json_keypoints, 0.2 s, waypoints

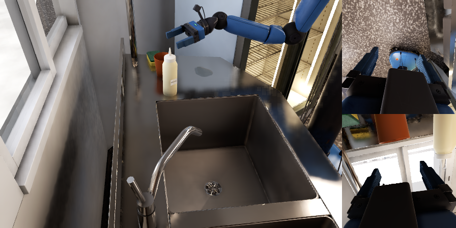R 373 -754 456, 75 -63 -21, 64 77 0, 94. L 683 215 478, 0 0 -100, 0 -100 0, 94. Camera 1369 -288 961, -69 -33 -64, -43 90 0
{"right": {"points": [282.4, -678.5, 480.9, 336.0, -797.5, 456.1, 409.1, -709.9, 455.9]}, "left": {"points": [683.1, 215.3, 597.7, 683.0, 158.4, 477.7, 683.0, 272.4, 477.7]}}

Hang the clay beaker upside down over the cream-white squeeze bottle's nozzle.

{"right": {"points": [282.4, -678.9, 444.4, 336.5, -797.8, 420.0, 409.0, -709.9, 418.7]}, "left": {"points": [682.6, 215.6, 560.1, 682.6, 158.7, 440.1, 682.7, 272.7, 440.1]}}
